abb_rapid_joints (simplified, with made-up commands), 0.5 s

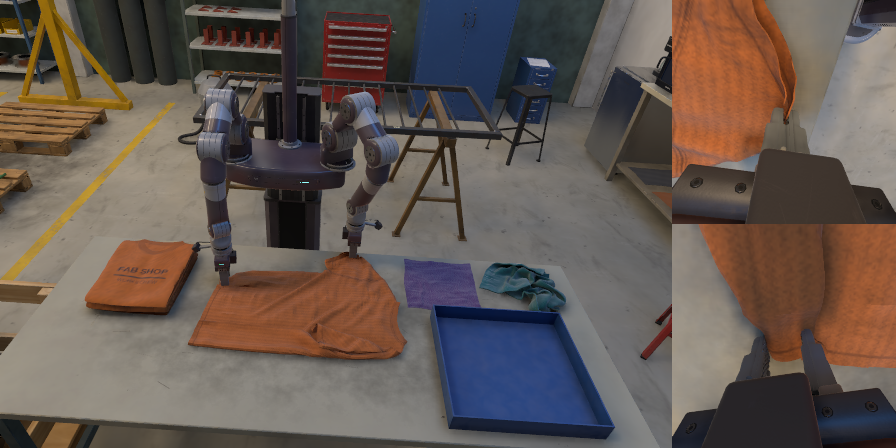R joints -1 38 70 71 -31 1 -68, 338 -187 836, 0 -1 -100, 99 17 0, 36. L joints 37 35 76 96 0 -27 -127, 167 269 846, 0 0 -100, -100 1 0, 4. Torso joints 863. Base. Camera 1516 206 1952, -81 -1 -58, -4 100 5
T_ROB_R: MoveAbsJ [-0.7,38.0,70.0,71.1,-31.3,0.9,-67.8], v10, fine, tool0;
T_ROB_R: g_MoveTo 35.8;
T_ROB_L: MoveAbsJ [36.6,35.1,76.4,95.8,-0.1,-27.2,-127.1], v10, fine, tool0;
T_ROB_L: g_MoveTo 3.6;
Set_torso [863.4];
Set_base [0.0,0.0,0.0];

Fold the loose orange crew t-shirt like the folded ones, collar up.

T_ROB_R: MoveAbsJ [-0.8,37.9,71.3,69.6,-31.4,1.0,-67.7], v20, fine, tool0;
T_ROB_R: g_MoveTo 28.7;
T_ROB_L: MoveAbsJ [36.4,34.9,76.3,96.0,0.0,-27.1,-127.0], v10, fine, tool0;
T_ROB_L: g_MoveTo 5.5;
Set_base [-0.1,-0.1,0.0];
